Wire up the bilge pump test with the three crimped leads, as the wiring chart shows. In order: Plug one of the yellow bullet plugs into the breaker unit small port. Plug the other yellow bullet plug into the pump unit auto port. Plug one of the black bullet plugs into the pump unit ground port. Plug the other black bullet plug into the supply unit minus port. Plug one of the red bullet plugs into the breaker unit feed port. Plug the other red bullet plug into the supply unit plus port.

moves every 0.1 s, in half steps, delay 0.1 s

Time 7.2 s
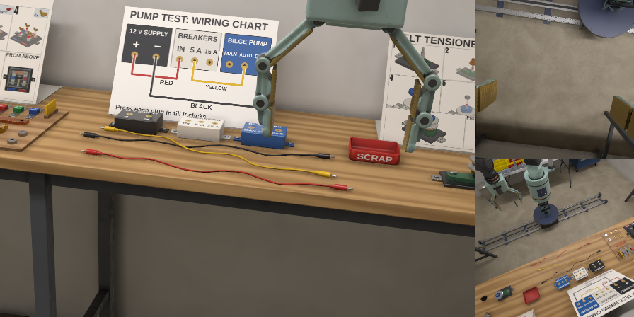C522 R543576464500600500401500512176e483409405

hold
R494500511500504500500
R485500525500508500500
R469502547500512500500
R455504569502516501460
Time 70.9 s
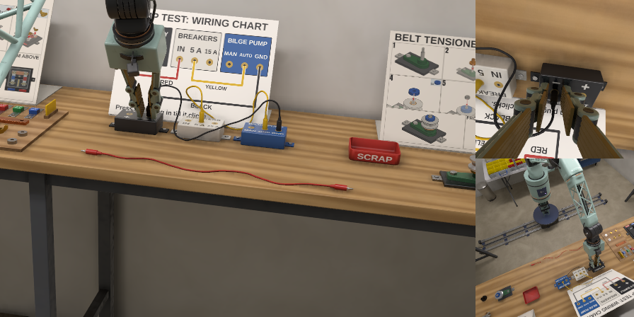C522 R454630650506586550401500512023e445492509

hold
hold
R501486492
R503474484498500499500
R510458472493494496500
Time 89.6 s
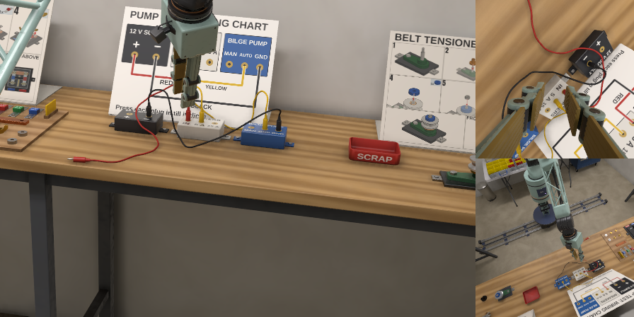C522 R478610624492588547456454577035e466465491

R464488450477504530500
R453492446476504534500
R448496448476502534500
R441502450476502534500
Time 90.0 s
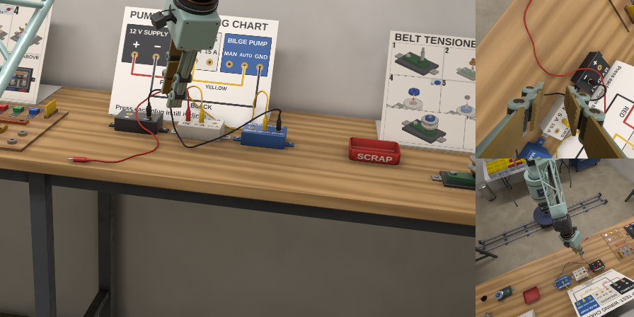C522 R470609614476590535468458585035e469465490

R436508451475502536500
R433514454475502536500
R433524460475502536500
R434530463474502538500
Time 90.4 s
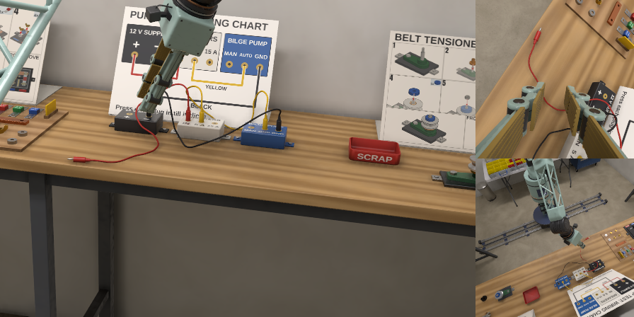C522 R457611605457587522478466592035e471470493

R438534466474504538500
R440544471476504538500
R443550476477502537500
R450558481477502537500
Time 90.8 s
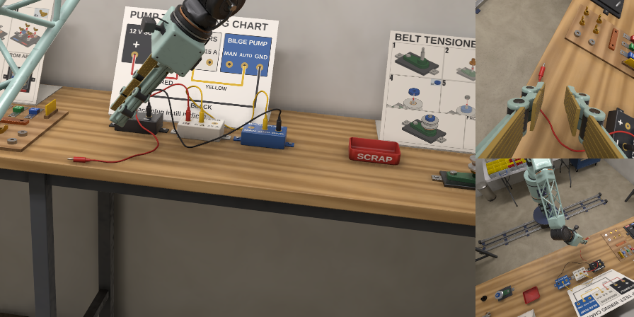C522 R444618598437577510488478597035e474483500

R457564483477504537500
R468560487477504537500
R479552495477504537500
R486538497481504531500
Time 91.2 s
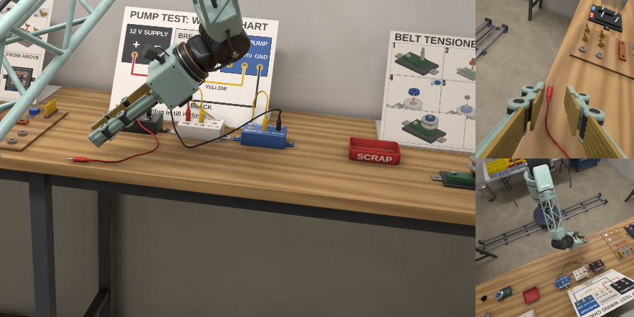C522 R436630595422562500494493600035e479505509

R492524497488504523500
R496510499495502515500
R500506500498502506500
hold
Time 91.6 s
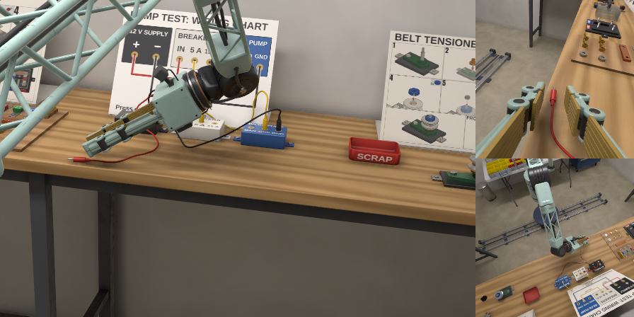C522 R434634595414551496496500600035e482515512

hold
R492504506
R482510509501502503500
R474522508
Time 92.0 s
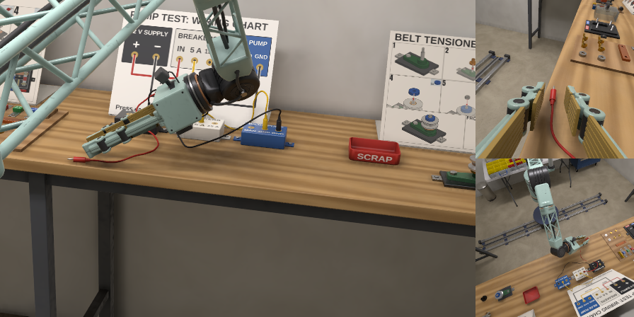C522 R433635596414551497496500600035e482516512

R474530502
R479524499500500500500
R490512499
hold
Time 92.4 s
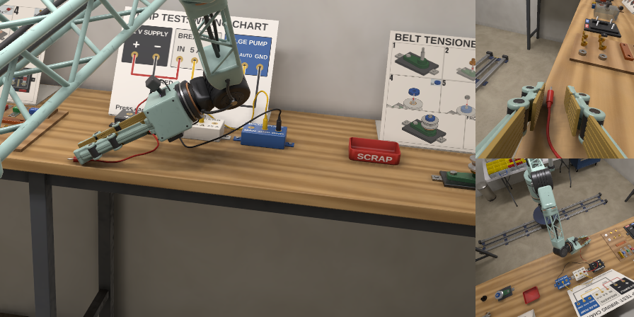C522 R429640596413550497497500600035e480519514

R500500500
hold
hold
R500502500500500500464
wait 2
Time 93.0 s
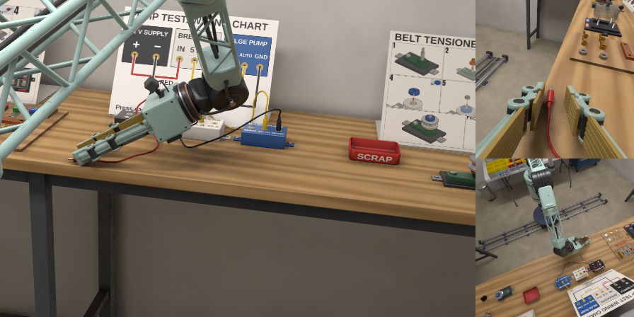C522 R429640596413550497497500600035e480519514

hold
hold
hold
hold
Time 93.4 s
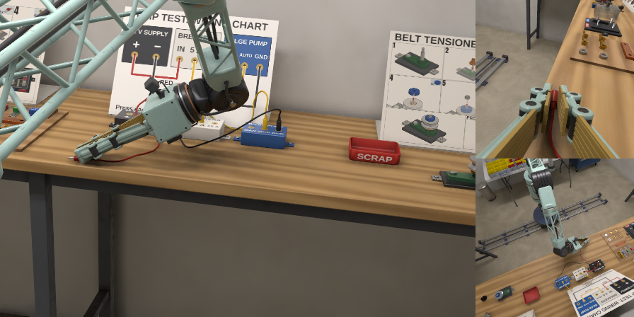C522 R429640596413550497497500600011e480519514

hold
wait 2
R499488502
R499474502503498497500
R501454504508492490500
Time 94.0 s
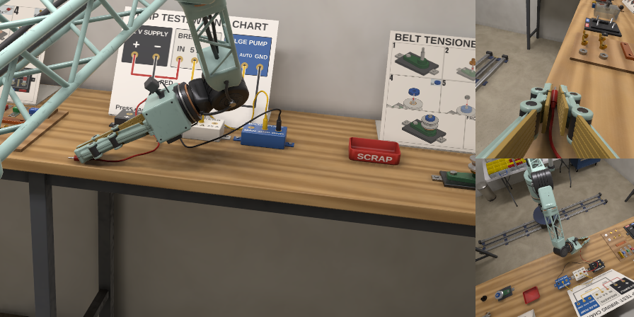C522 R429639597413550498497500600010e479517513

R501442511515484482500
R501436517518480477500
R503440522522478474500
R506444525522478474500
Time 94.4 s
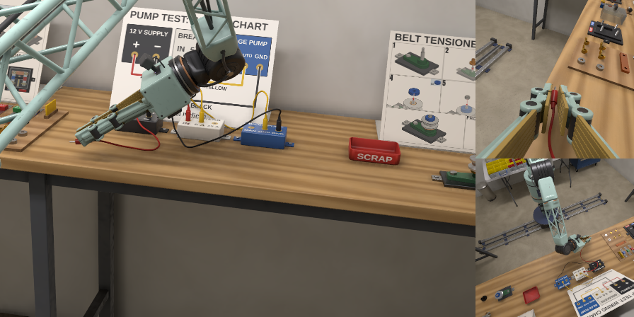C522 R429627599421560495486490598010e474504510

R506448532521478475500
R507454534521480475500
R508458539523480476500
R508462539523480476500
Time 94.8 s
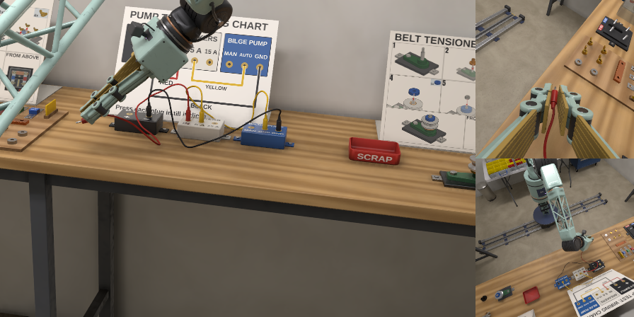C522 R431617605433574494468479592010e467497509

R510468544524480474500
R512472546524480474500
R511476548523480476500
R513482549523480476500
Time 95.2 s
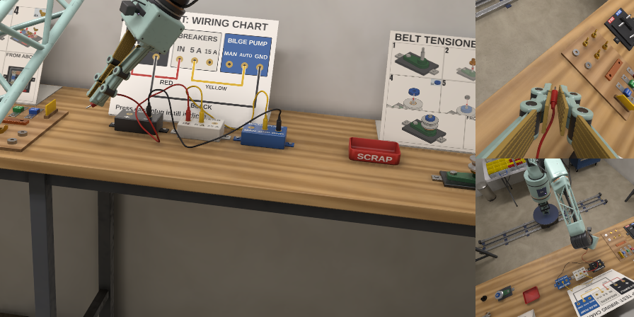C522 R433610614448585497450472582010e460494509

R514488551524480474500
R512492551524480474500
R512496553524480474500
R514502551524482474500
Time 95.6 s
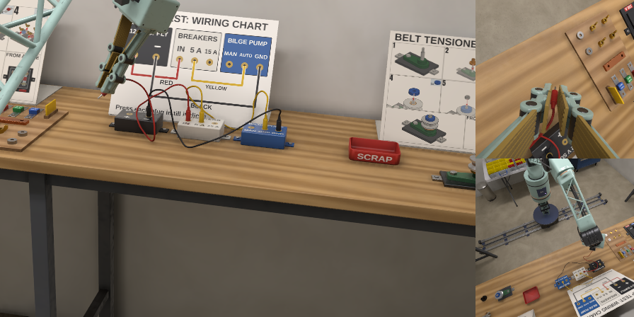C522 R436607625463593504434471569010e455494510

R514504551525482475500
R512510551525480475500
R513514549525480475500
R511522548525480475500
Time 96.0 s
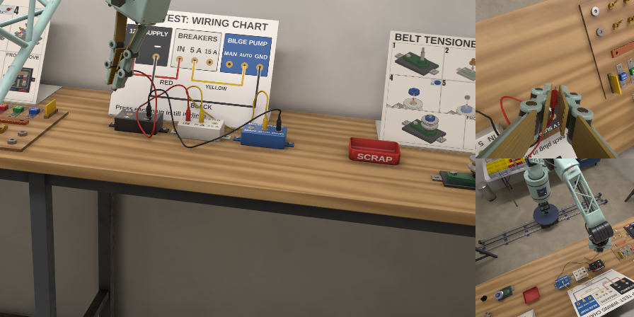C522 R439608635477596514420473553010e449494510

R510524546526480473500
R509528543524480472500
R509532541524480474500
R507538536525480475500
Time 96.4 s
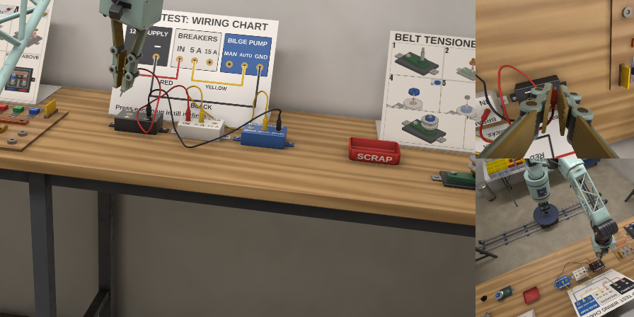C522 R441612645491596527409481536010e444494510

R506540532525480475500
R502538524525480475500
R501534517524482474500
R499526508520484479500
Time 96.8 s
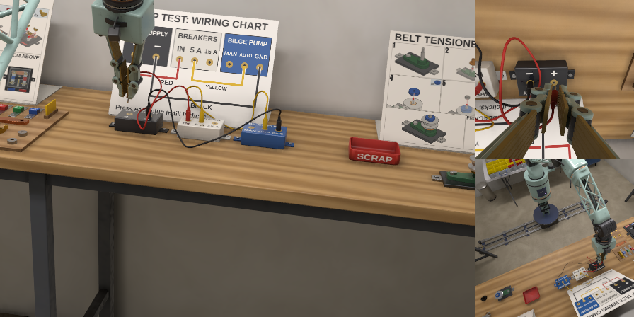C522 R442620651501591541402492520010e440492509

R497516501516488484500
hold
hold
hold
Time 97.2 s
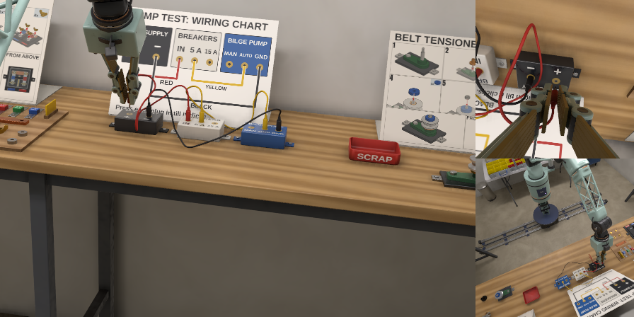C522 R442622652507586550401500513010e437489508

hold
hold
hold
hold
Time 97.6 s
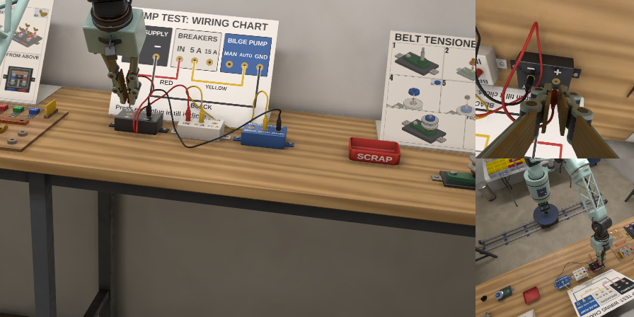C522 R442623652506587550401500513010e438489508

hold
hold
R498510499501500496500
R497518501502498494500
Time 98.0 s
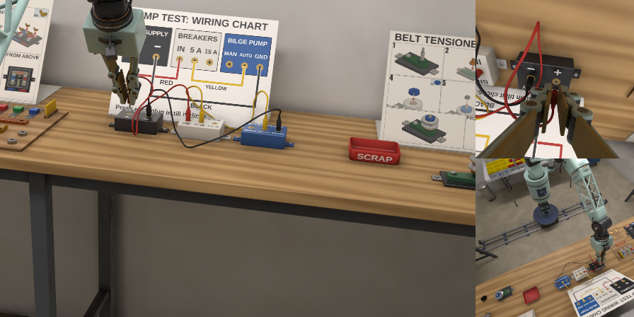C522 R442623652507587550401500513010e437490508

R497520501
R500512500501500498500
R500508500
R500510500
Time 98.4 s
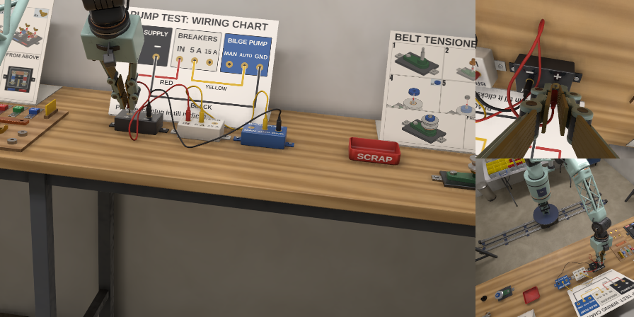C522 R441626652508586550401503512010e436491509

R500508500
hold
hold
R500508500
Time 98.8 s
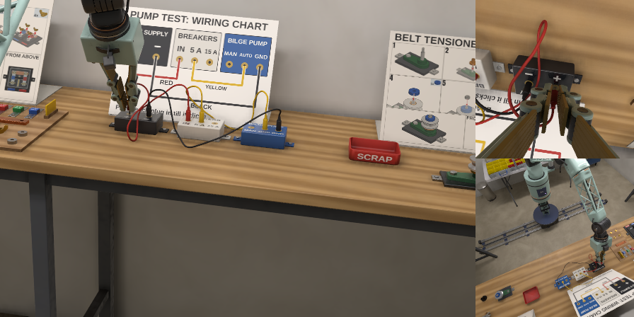C522 R441627652508586551401502512010e436492509

R500514500
R501520498
R501520498
R501522498
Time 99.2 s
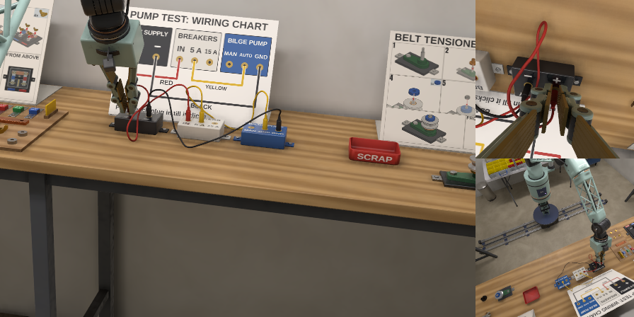C522 R441629652508585551401502512010e436493510

R499528497
R499528496
R499528496
R501528496494500500500
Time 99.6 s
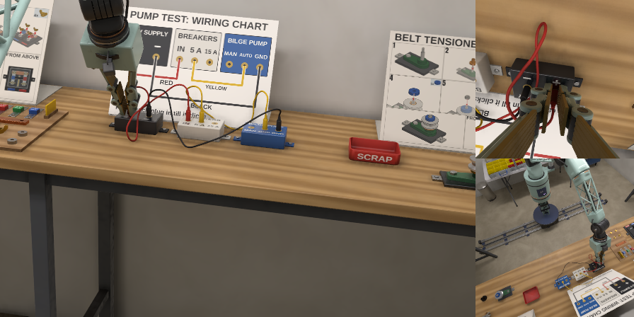C522 R441630652509585553401502512010e436493510

hold
hold
R501518496
R501508498
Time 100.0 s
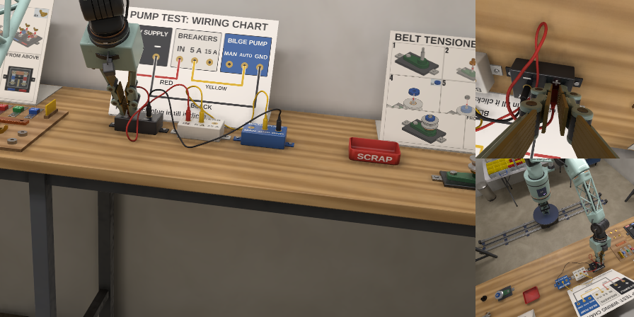C522 R441630652509585552401502513010e436493510

R501502498
R501498498
R501498498
hold
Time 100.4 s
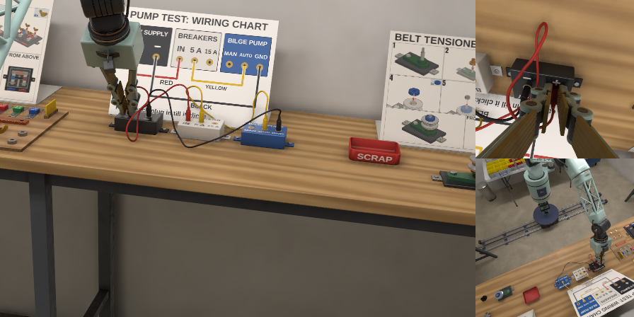C522 R441630652509586550401503513010e436494510

hold
R501498498500500500512
hold
hold
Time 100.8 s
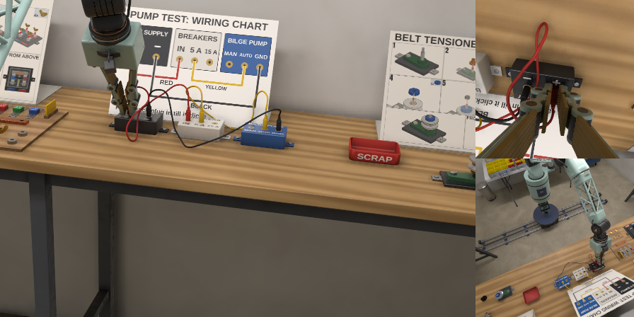C522 R441630652508586550401502512010e437494510

hold
hold
hold
R499490496
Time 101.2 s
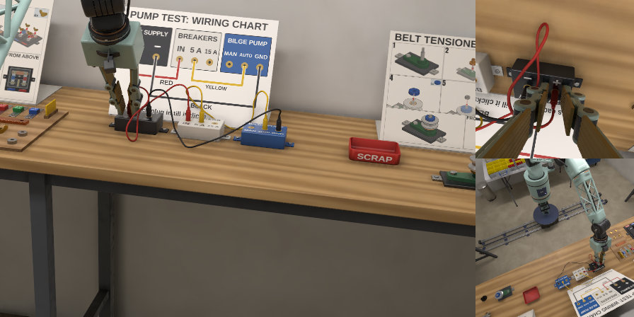C522 R441630652508586550401502512023e436493510

R496474486
R494452473
R493432459
R493420453
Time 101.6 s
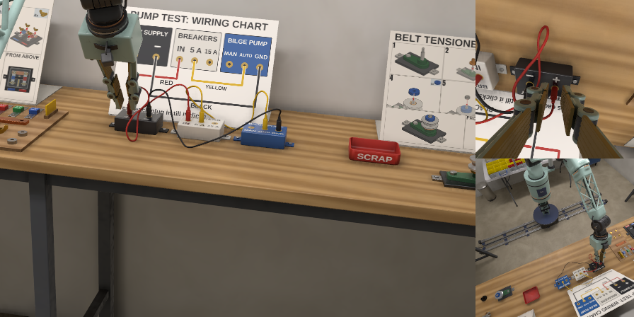C522 R440621647508586551401502512023e436484505

R493418451
R493424451498500499537
R493426451
R493428453
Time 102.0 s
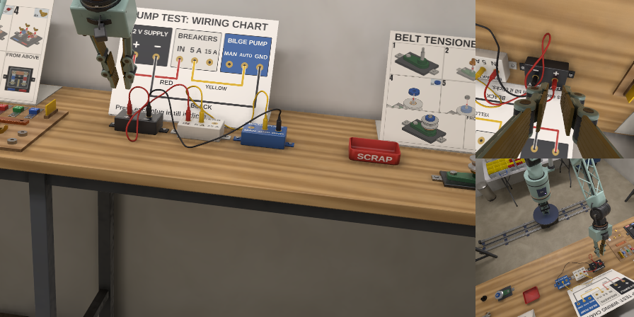C522 R439605637508585552401503512024e435467495

R495436458496502501500
R496452467
R498466476
R498482487
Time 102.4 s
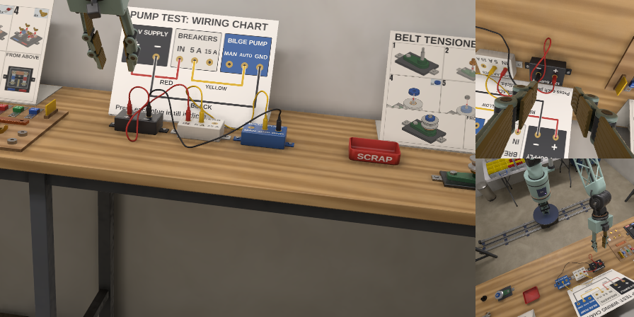C522 R438594629509586551401502513060e434457488

hold
R500498500
hold
hold
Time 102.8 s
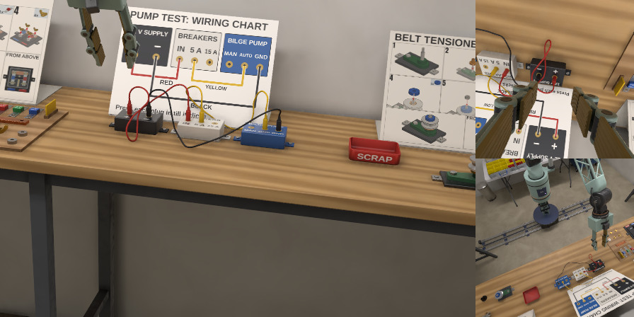C522 R438593629509586550401502513060e434456487

hold
hold
hold
hold
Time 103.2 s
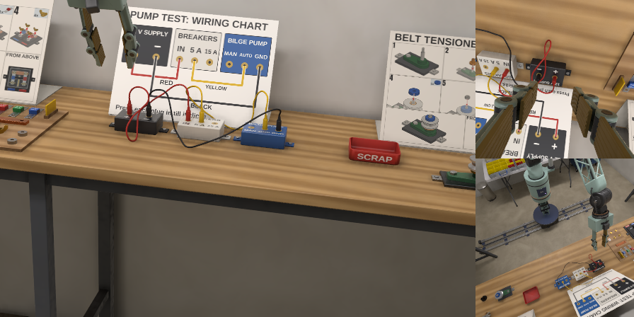C522 R438593629509586550401502513060e434456487

hold
hold
hold
hold
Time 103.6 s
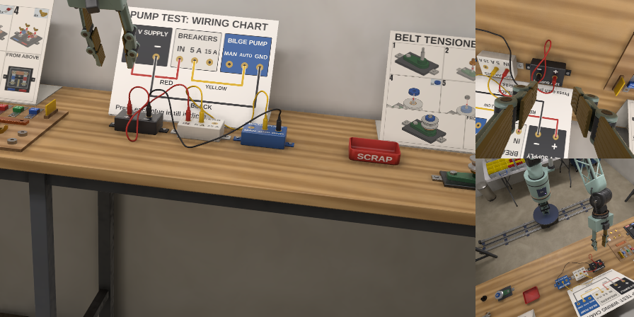C522 R438593629509586550401502513060e434456487

done
